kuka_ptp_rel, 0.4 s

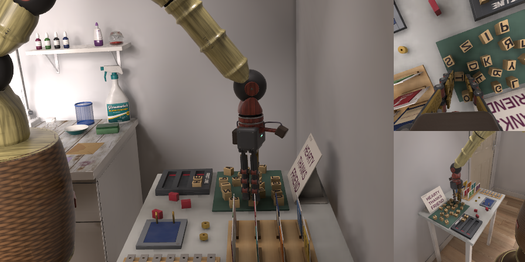R joints 17 38 29 76 0 37 -157, 652 -184 48, 0 0 -100, 63 78 0, 30. Torso joints 238. Base. Camera 178 -1300 550, 27 92 -27, 95 -30 -6

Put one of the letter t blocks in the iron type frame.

PTP_REL {A1 0.00, A2 0.41, A3 0.16, A4 -0.17, A5 0.10, A6 -0.45, A7 -0.09}
GRIP(23.8)
